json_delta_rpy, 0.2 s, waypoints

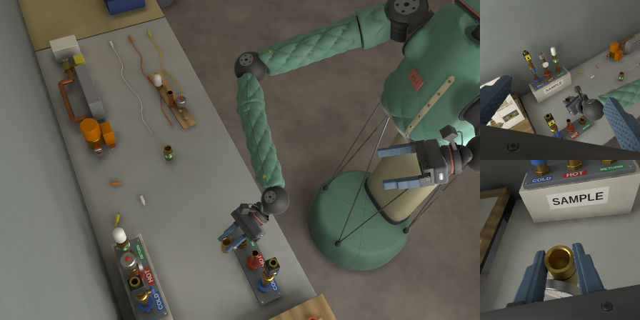R 883 119 178, 85 14 -51, 17 -99 0, 30. L 567 260 660, 82 -42 -38, -55 -75 -37, 110. Base. Camera 1135 555 1523, -27 -44 -86, -90 43 6

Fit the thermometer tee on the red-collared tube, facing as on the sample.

{"right": {"position": {"x": -37.3, "y": 27.2, "z": 23.1}, "rotation": {"roll": 0.0, "pitch": 0.1, "yaw": 4.3}, "grip": 0.00}, "left": {"position": {"x": 0.0, "y": 0.1, "z": 0.0}, "rotation": {"roll": 0.1, "pitch": 0.0, "yaw": 0.0}}, "base": {"forward": -0.1, "left": 0.1, "turn_left": 0.0}}
